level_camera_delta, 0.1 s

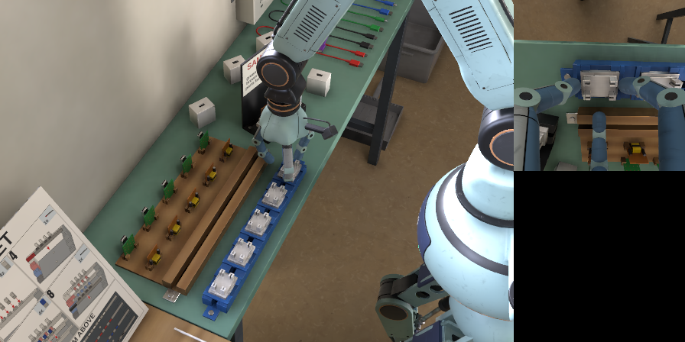R 52 982 857, 4 100 -3, -81 1 -59, 49, tips 0 -33 147, 29 17 146, -27 15 146. Base. Camera 1031, 0 76 65, 100 0 0

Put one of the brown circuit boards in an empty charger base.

R500497500500500500501t500500500i499500500m499501500
